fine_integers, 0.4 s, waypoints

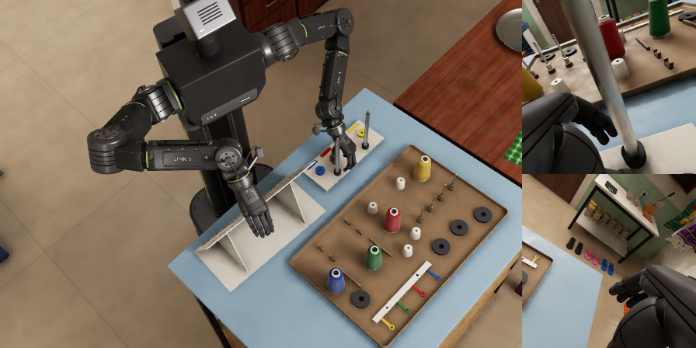R 534 -118 427, 0 0 -100, 100 0 0, 81, tips 13 -10 103, 18 89 104, 3 90 105, -11 90 102, -24 88 86. L 315 280 43, 15 -35 -93, -91 -41 0, 34, tips 13 -16 104, 20 -63 105, 5 -63 105, -8 -34 56, -18 -32 50. Base. Camera 1224 -348 1763, -50 19 -84, 50 86 -11
53425,-11773,42735,-22231,-22196,27,8060,1253,-1036,10329,1775,8899,10427,330,8962,10528,-1055,8990,10218,-2367,8784,8576,31480,27988,4319,24264,-15718,4719,3381,1281,-1617,10420,1964,-6255,10501,538,-6261,10480,-837,-3388,5553,-1806,-3242,4958,0,0,0

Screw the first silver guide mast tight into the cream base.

53505,-11814,42696,-22235,-22199,8,8060,1252,-1034,10329,1776,8898,10428,330,8961,10528,-1056,8989,10218,-2367,8783,8577,31739,27698,4557,24282,-15702,4700,3392,1318,-1661,10406,1961,-6263,10499,531,-6177,10473,-839,-3389,5567,-1749,-3248,4891,8,2,-1
